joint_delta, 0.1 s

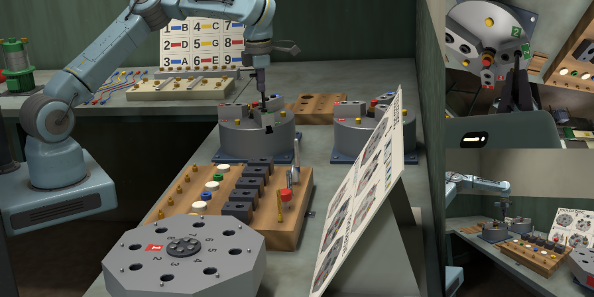R joints -14 55 -78 82 21 103 98, 571 -227 196, 0 0 -100, -22 -98 0, 7. Torso joints 458. Base. Camera -163 -1643 622, 37 86 -35, 90 -42 -9

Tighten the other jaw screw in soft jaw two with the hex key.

R522450586494459436299493 B500500500
